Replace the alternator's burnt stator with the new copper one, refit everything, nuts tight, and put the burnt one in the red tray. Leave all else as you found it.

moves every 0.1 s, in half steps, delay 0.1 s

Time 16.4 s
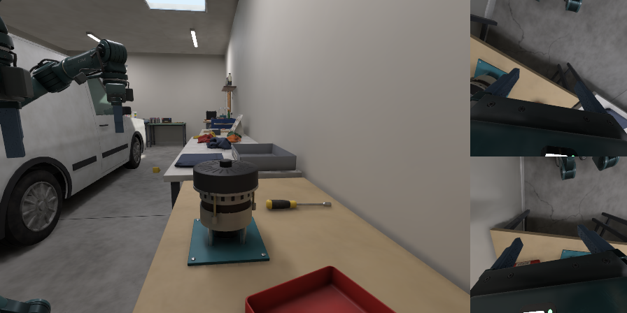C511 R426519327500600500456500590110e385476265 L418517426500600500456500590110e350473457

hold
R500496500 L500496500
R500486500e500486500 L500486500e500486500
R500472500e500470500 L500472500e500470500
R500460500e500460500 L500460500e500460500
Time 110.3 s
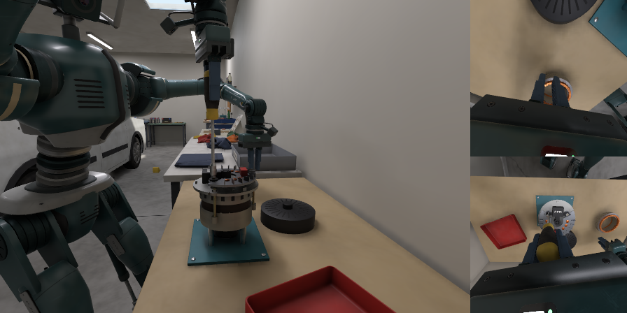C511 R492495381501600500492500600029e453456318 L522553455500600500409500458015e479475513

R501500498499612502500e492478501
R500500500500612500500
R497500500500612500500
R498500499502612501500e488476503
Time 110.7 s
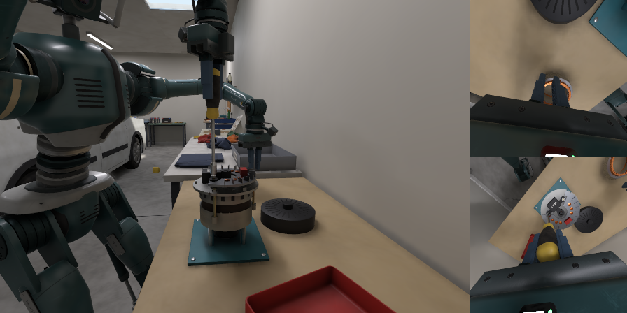C511 R492495381500600499568500573029e451452318 L522553455500600500409500458015e479474513

R501500498499612502500
R500500500499614502500
R500500500500612500500
R500500500500610500500e486474505
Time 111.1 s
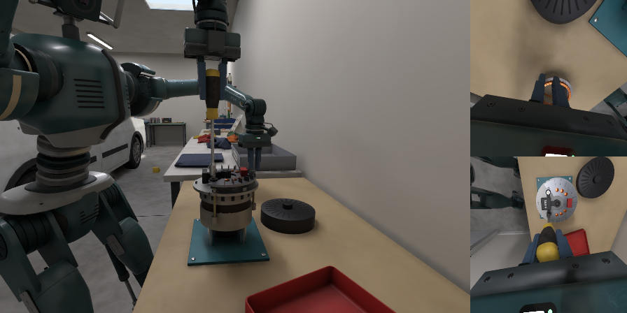C511 R492495381500600499600500498029e449447319 L522553455500600500409500458015e479475513

R498500499500612503500
R500500500499612502500
R500500500500614500500
R500500500500614500500e483470510
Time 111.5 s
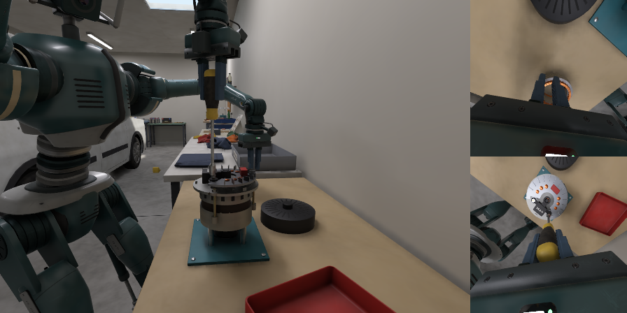C511 R492496381499600499574500432029e446441321 L522553455500600500409500458015e479475513

R498500499499612502500
R500500500499614502500
R500500500502612501500
R500500500502612501500e481468516
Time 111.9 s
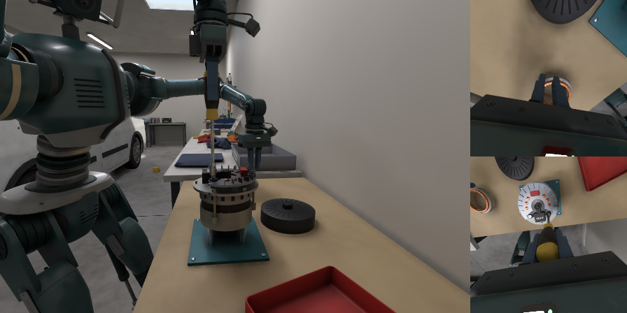C511 R492496381500600500488500401029e442435323 L522553455500600500409500458015e479474513

R500498500499614502500
R500498500499612502500
R501500498500610503500
R501500498500612503500
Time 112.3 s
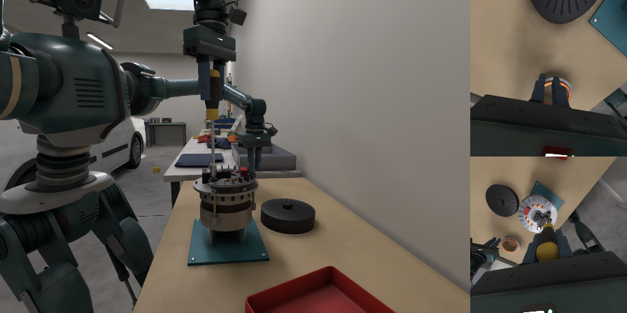C511 R492496381500600500425500434029e438429328 L522553455500600500409500458015e479474513

R500500500499614502500e477466533
R499500502500612500500
R500500500500604500500
R501506498502568501500
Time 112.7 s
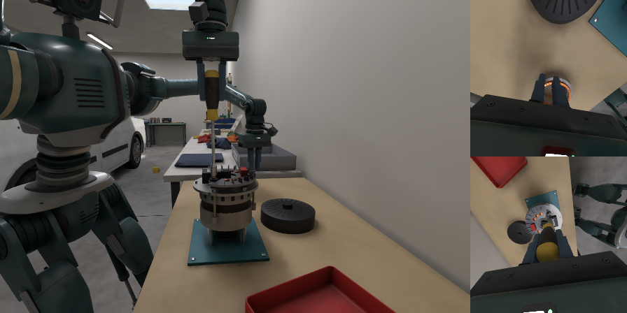C511 R492496381501600500401501511029e434422335 L522553455500600500409500458015e479474513

R500512500
hold
hold
R500512500500452500500
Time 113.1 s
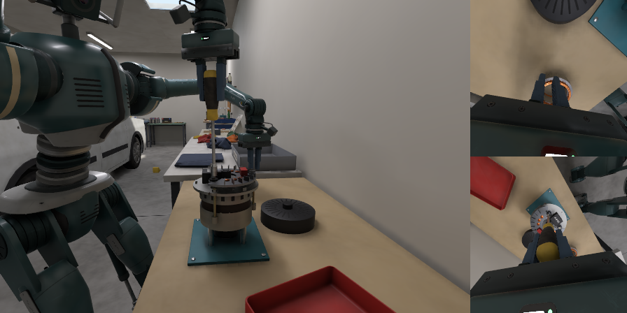C511 R492496380501600500405501531029e433421336 L521553455500600500409500458015e479474513

R500512500500406500500
R501512498500386500500
R501512498500384500500e521532468
R501512498501384498500e521532473
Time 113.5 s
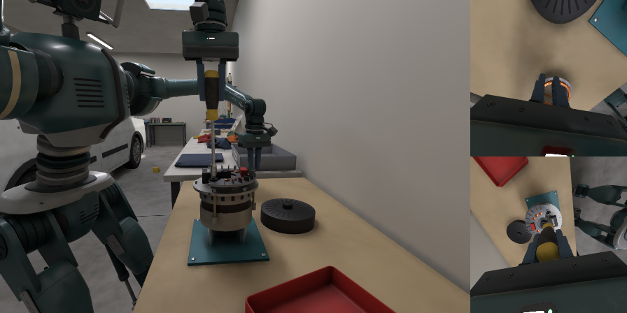C511 R492496381500600500409500458029e437427329 L521553455500600500409500458015e479474513

R500512500501384498500
R500510500501386498500
R501510498501386498500
R501510498501386498500
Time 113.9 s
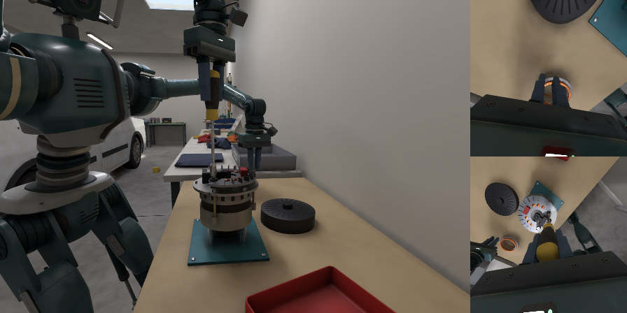C511 R492496381500600500460500408029e441434324 L521553455500600500409500458015e479474513

R503510500501384498500e519532482
R503510500501382498500e516530485
R502510501501382498500e516532485
R502510501503384500500e516534485
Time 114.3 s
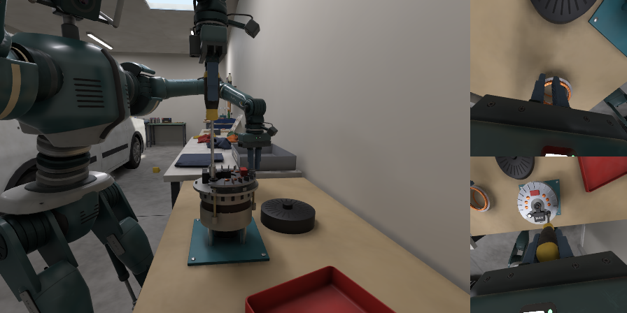C511 R492496381499600499542499409029e445439322 L521553455500600500409500458015e479475513

R502510501503386500500e515532484
R502510501503384500500e515534484
R502508501504386501500e514534485
R500508500504384501500e512532487
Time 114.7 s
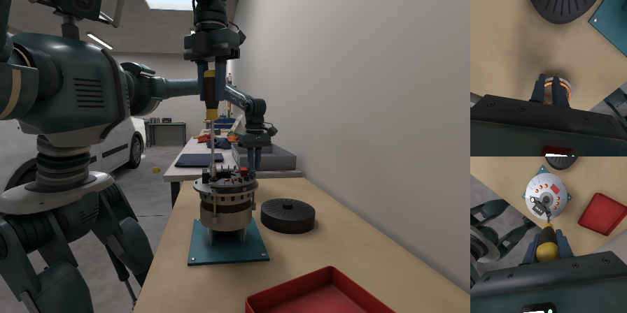C511 R492496381500600498596499470029e448445320 L521553455500600500409500458015e479474513

R500508500502384501500e513530490
R500508500502384501500e513530492
R500508500502386501500e513530492
R500508500502384501500e512530494
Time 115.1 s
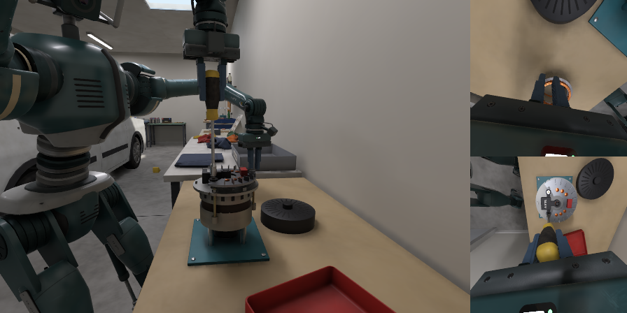C511 R492496381501600498580500560029e450450319 L522553455500600500409500458015e479474513

R500508500502384501500e512528494
R500506500502386501500e511528496
R500506500502384501500
R500506500502384501500
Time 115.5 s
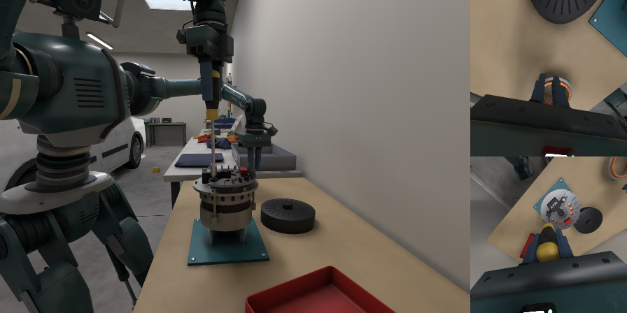C511 R492496381501600499509501600029e452455318 L522553455500600500409500458015e479475513

R500506500500394500500e508522496
R500506500500432500500
R500506500502474501500
hold
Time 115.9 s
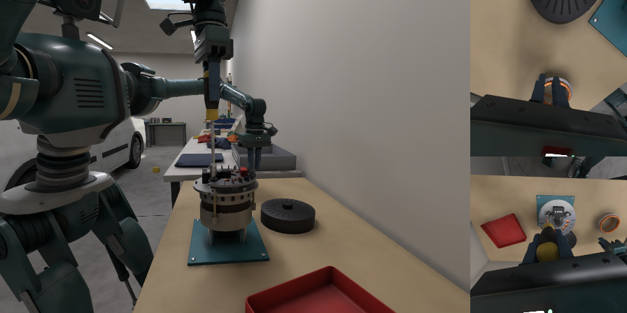C511 R492496381501600499460501592029e453457318 L522553455500600500409500458015e479474513

R501506498502498501500
hold
R500504500 L498498496
R502490501 L488486479500506500500
R501476498502502501500 L477472455500514500500
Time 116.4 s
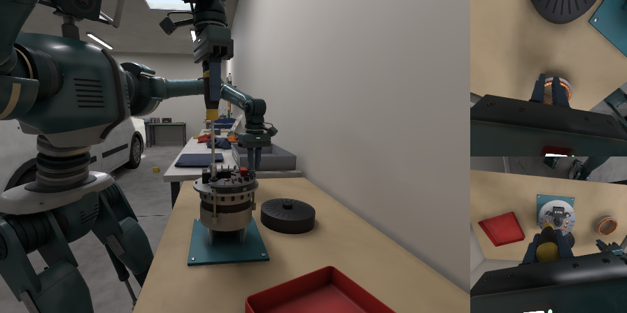C511 R492495381501600500460501591029e453457318 L521552453500600500409500460015e480474513

R499470482500518500500 L460458430500520500500
R499478459500540500500 L449446411500524500500
R498492426500560500500 L445440403500526500500e524464448
R496504399502574501500 L445440401500526500500e525460436
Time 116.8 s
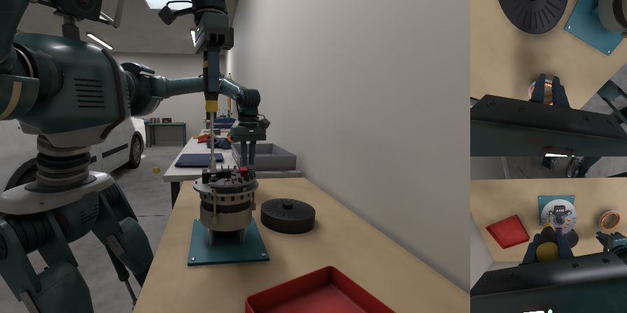C511 R492491376501600500479500598029e449456313 L512543439500600500404501473015e484468505

R494508385502582501500 L443440399500528503500e525462431
R495508384500582503500 L443442399499528502500e522466424
R498510383499582502500 L445442401500528500500
R497510385499584502500e440508450 L445450403500528500500
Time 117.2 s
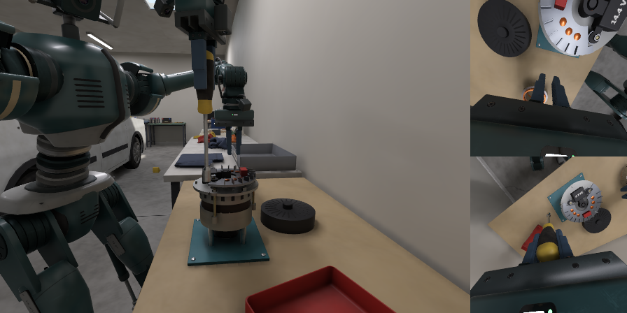C511 R491493348500600500545500589029e437458298 L498529414500600500400500496015e489460488

R496508389500580500500 L449488411499532502500
R498508400500572500500 L457528425499536502500
R499506422499556502500 L475548454500528500500
R500504447499538502500 L492548484500518500500
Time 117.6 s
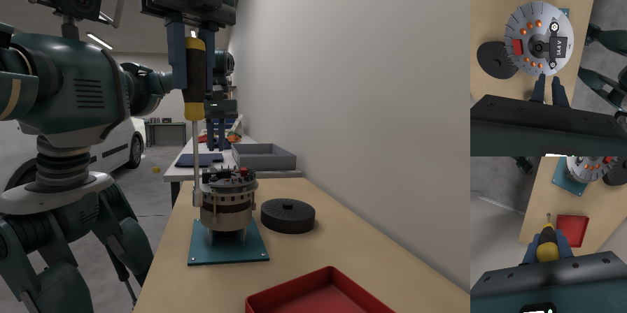C511 R491495328500600500582500557029e427461291 L490530399500600500402500518015e492461473

R499502474500520500500 L500532500
R499500494
hold
hold
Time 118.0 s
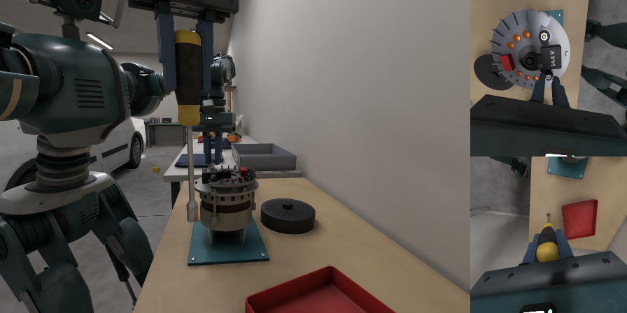C511 R491495323500600500589500546029e425461290 L489535399500600500403500523015e493464472

L500514500
L500526500
L498520499500502500500
L500506500500502500485
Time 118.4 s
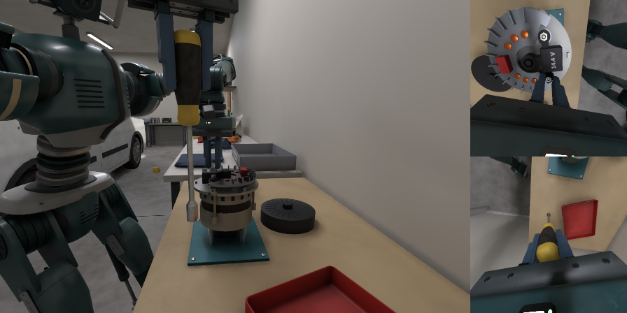C511 R491495323500600500588500547029e425461290 L489539398500600500403500523015e493465472

hold
L499500502
hold
L499500502500494500500
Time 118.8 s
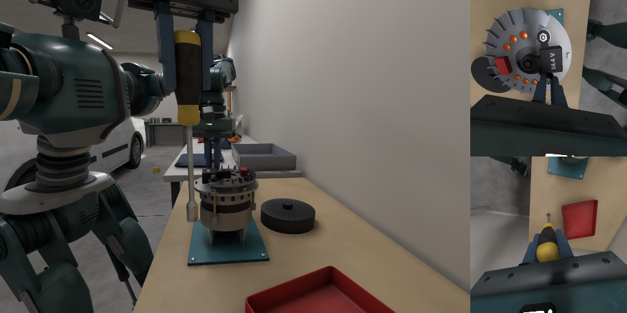C511 R491495323500600500588500547029e425461290 L489539398500600500403500523010e493465472

L499500502500462500500e497486498
L499500502500430500500
L499500502500414500500
L499500502500416500500
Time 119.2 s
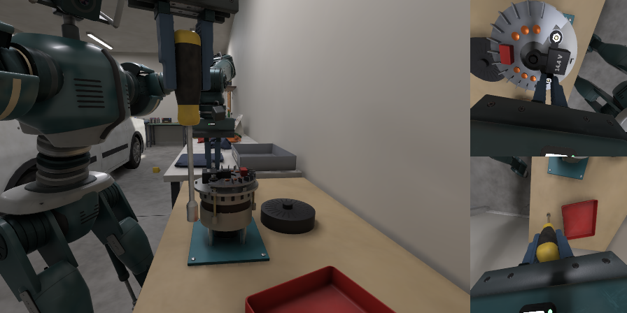C511 R491495323500600500588500547029e425461290 L489539398500600499404500473010e493463471

L499498502500448500500
L499496502500480500500
L499494502
hold
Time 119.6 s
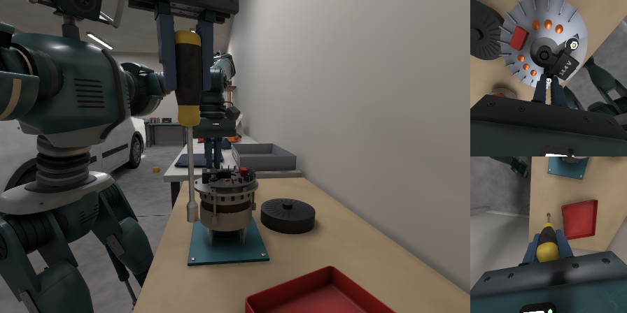C511 R491495323500600500588500547029e425461290 L489539398500600499409500458010e492462472

hold
L499500502
hold
hold
hold
L500500500500500500500
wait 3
L500500500500500500510
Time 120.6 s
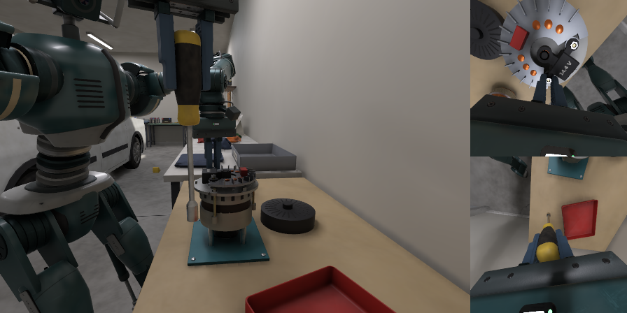C511 R491495323500600500588500547029e425461290 L489539398500600499409499458010e492463471

L499498502
L497494500
L498488499501502498500
L500486500501510498500
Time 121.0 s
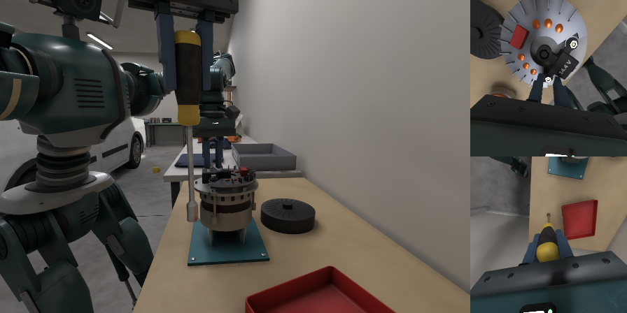C511 R491495323500600500588500547029e425461290 L489537398500600500409500459020e492462471

L500490500500540500500
L500498500502572501500
L500502500502586501500
L500502500500580500500
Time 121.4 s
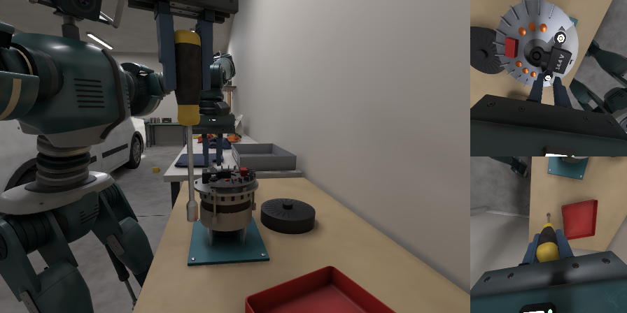C511 R491495323500600500588500547029e425461290 L489536398500600500400500501020e493464472

L500510500500550500495
L500516500500518500500
L500512500
L500504500500500500485
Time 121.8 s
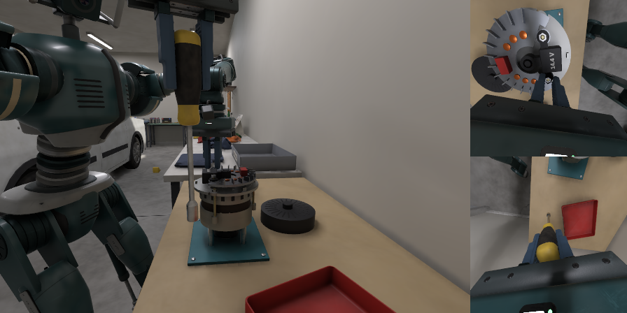C511 R491495323500600500588500547029e425461290 L489539398500600500403500524015e493466472

hold
hold
hold
L499500502500488500500
L499500502500448500500e497488498
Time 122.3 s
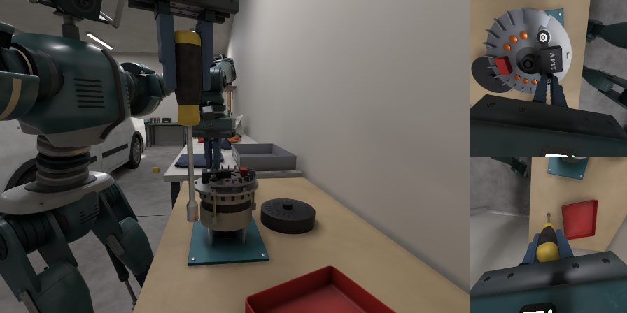C511 R491495323500600500588500547029e425461290 L489539398500600500402500520009e493466472

L499500502500410500500
L499500502500390500500
L499500502500386500500
L497500500500388500500e496484492
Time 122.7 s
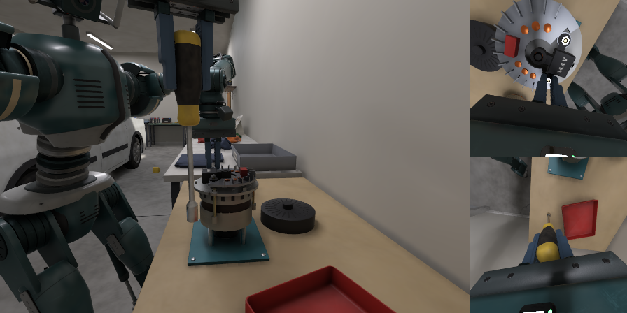C511 R491495323500600500588500547029e425461290 L489539398500600500414500449009e493463471

L497500500500386500500
L497500500500386500500
L497500500499386502500e493480492
L497500500499386502500
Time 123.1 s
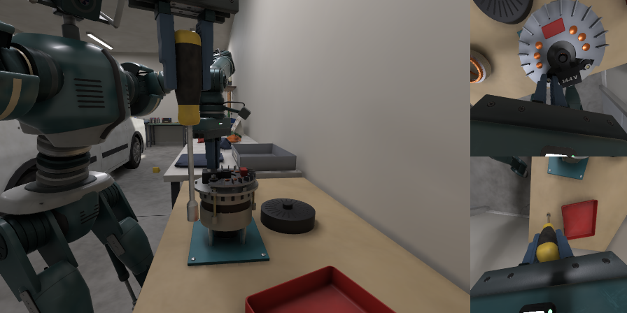C511 R491495323500600500588500547029e425461290 L489539399500600500470500404009e491459470

L497500500500398500500
L497498500500438500500
L498496499500478500500
hold
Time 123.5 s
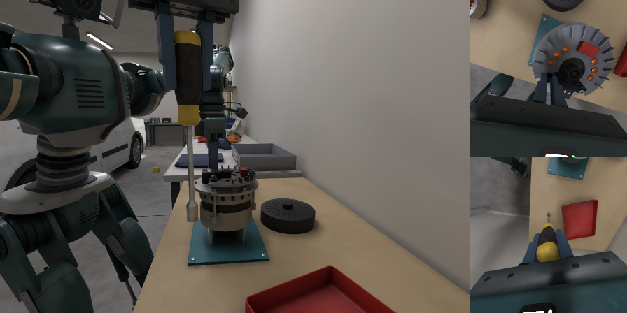C511 R491495323500600500588500547029e425461290 L489538399500600500529500404009e491456469

L498496499
hold
hold
L502470504
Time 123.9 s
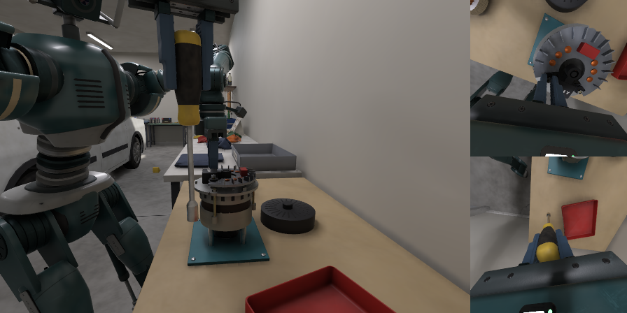C511 R491495323500600500588500547029e425461290 L489538399500600500529500404009e490456469

L511444516
L535454549
L562484584
L576510602
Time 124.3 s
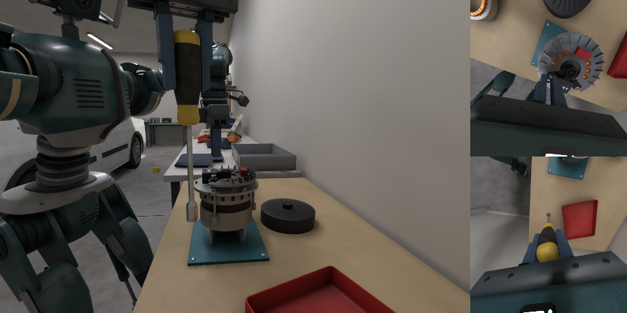C511 R490495323500600500588500547029e425461290 L497530409500600500529499404009e488454481

L577526604e487524583
L570550596e489532567
L562574584e495542549
L546600562e504552528
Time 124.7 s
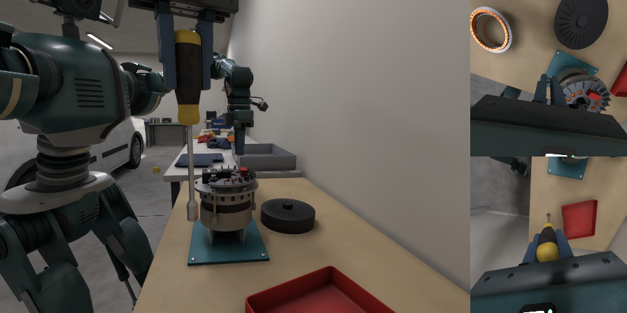C511 R491495323500600500588500547029e425461290 L512540429500600500529500404009e486462496

L529616537e513556502
L514628518e519560484
L505628506
L502614501500500500500e517572478
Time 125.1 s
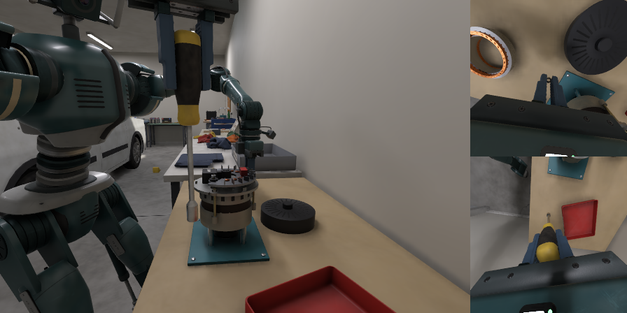C511 R491495323500600500588500547029e425461290 L516563435500600500529500404009e490474495

L498598499e511570486
L500566500e503548492
L500540500
L501516498
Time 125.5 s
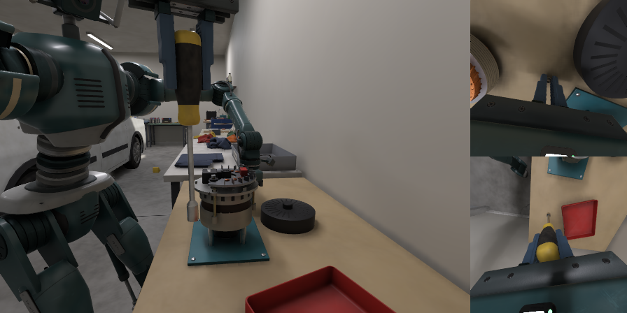C511 R491495323500600500588500547029e425461290 L516582435499600500529500404009e491486492

hold
hold
L497500500500500500510
L497500500500500500508
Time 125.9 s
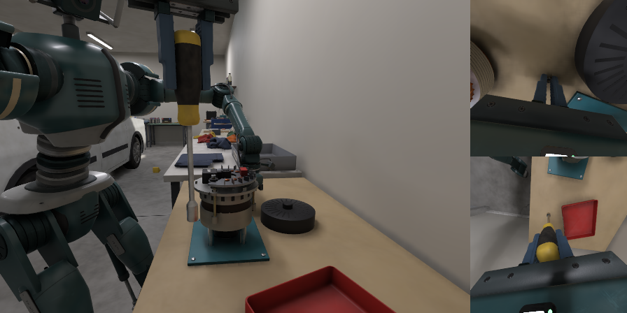C511 R491495323500600500588500547029e425461290 L516583434500600500529500404012e491486492

L500500500
hold
hold
hold
L500474500
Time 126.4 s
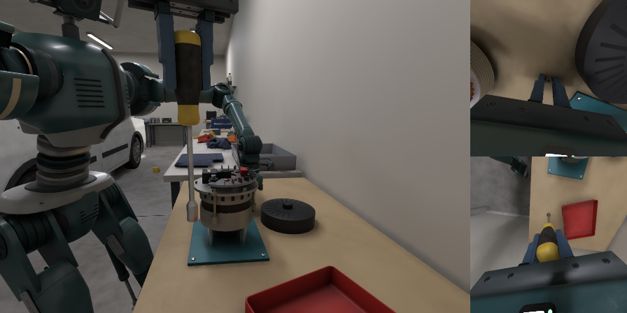C511 R491495323500600500588500547029e425461290 L516583434500600500529500404017e491486492

L500442500
L500410500
L498394499
L496382492e487438518
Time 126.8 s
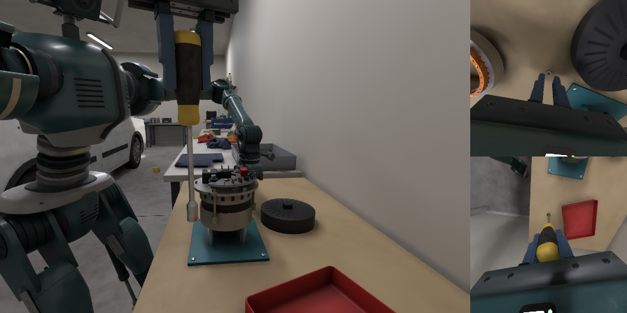C511 R491495323500600500588500547029e425461290 L516569434500600500529500404017e489477497

L492384481500502500497
L485386466500506500500
L478398453502518501500
L473414439502552501500
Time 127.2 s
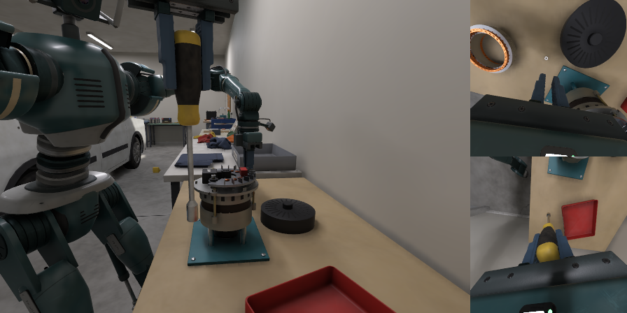C511 R491495323500600500588500547029e425461290 L513542428500600500523500403014e488466496

L467430427500586500500
L461446415499602502500e512476441
L457458407499604502500
L454470398500602500500
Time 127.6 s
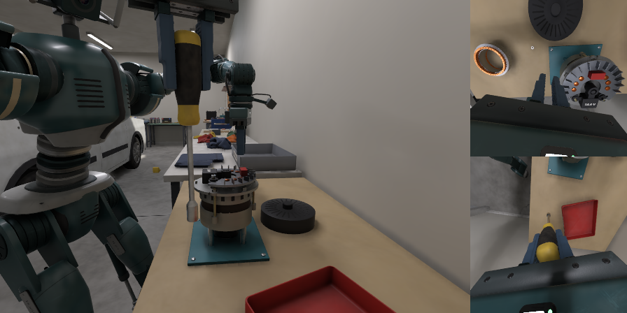C511 R491495323500600500588500547029e425461290 L505529410500600500455500411014e490460484

L452478394500602500500
L453484397500600500500
L455490401500600500500
L463514419500598500500
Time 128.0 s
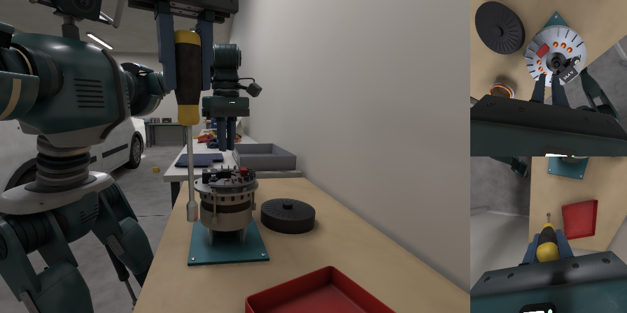C511 R491495323500600500588500547029e425461290 L496525391500600500409500458014e492461463

L475538446500592500500e502528444
L487550470499574502500e503528470
L496544489499548502500
L501526498498524499500
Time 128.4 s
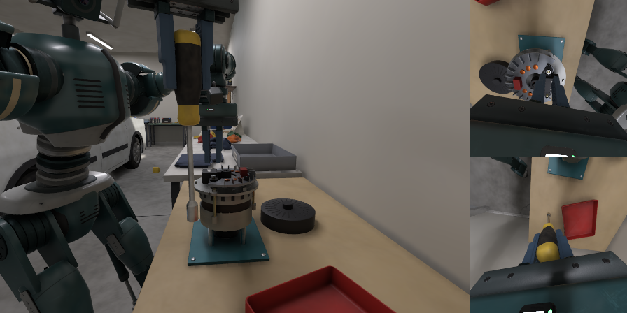C511 R491495323500600500588500547029e425461290 L491533380499600500401499517014e493467455

hold
L500500503500500500500
hold
L500502500
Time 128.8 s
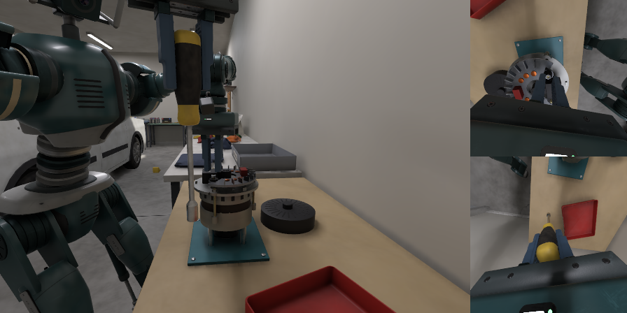C511 R491495323500600500588500547029e425461290 L491535380500600500403500523014e493468455

L501514498
L502524501
L502518501
L500506500500500500486
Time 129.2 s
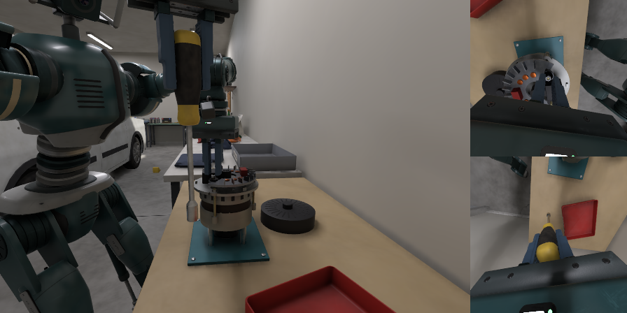C511 R491495323500600500588500547029e425461290 L491538380500600500403500523014e493470455

hold
hold
hold
L499500502500494500500
